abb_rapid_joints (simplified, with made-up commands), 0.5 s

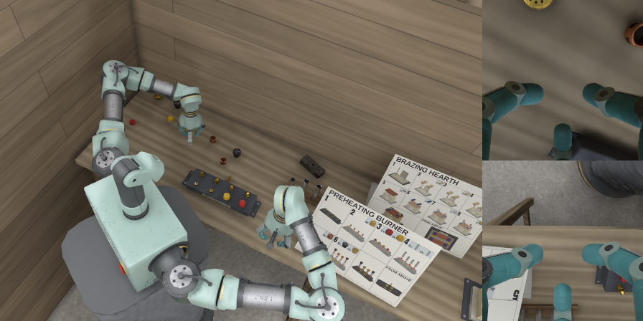R joints 99 50 -75 126 -119 130 122, 375 -217 1112, 0 0 -100, 0 100 0, 41, tips 0 -29 147, 25 14 147, -25 14 147. L joints 109 67 -122 111 -114 87 12, 428 390 949, 0 0 -100, 100 -7 0, 42, tips 0 29 147, 25 -14 146, -25 -15 146. Torso joints 403. Base. Camera -100 -503 2232, 40 42 -81, 81 -58 10
T_ROB_R: MoveAbsJ [98.8,49.8,-74.9,126.4,-119.4,130.4,122.4], v10, fine, tool0;
T_ROB_R: g_MoveTo 41.1;
T_ROB_R: Set_thumb [0.0,-28.7,146.8];
T_ROB_R: Set_index [24.7,14.3,146.7];
T_ROB_R: Set_middle [-24.7,14.2,146.7];
T_ROB_L: MoveAbsJ [108.5,67.0,-122.0,110.7,-114.3,87.2,11.9], v10, fine, tool0;
T_ROB_L: g_MoveTo 41.9;
T_ROB_L: Set_thumb [0.0,29.2,146.5];
T_ROB_L: Set_index [24.7,-14.1,146.2];
T_ROB_L: Set_middle [-25.2,-14.5,146.4];
Set_torso [403.4];
Set_base [0.0,0.0,0.0];

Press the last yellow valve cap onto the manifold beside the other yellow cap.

T_ROB_R: MoveAbsJ [98.8,49.8,-75.0,126.4,-119.5,130.5,122.4], v10, fine, tool0;
T_ROB_R: g_MoveTo 41.2;
T_ROB_R: Set_index [24.8,14.5,147.2];
T_ROB_R: Set_middle [-24.9,14.5,147.2];
T_ROB_L: MoveAbsJ [107.2,74.0,-123.1,89.1,-110.7,87.2,-13.9], v300, fine, tool0;
T_ROB_L: Set_thumb [0.0,29.3,146.5];
T_ROB_L: Set_index [24.8,-14.1,146.1];
T_ROB_L: Set_middle [-25.3,-14.7,146.3];
Set_base [0.0,0.1,0.0];
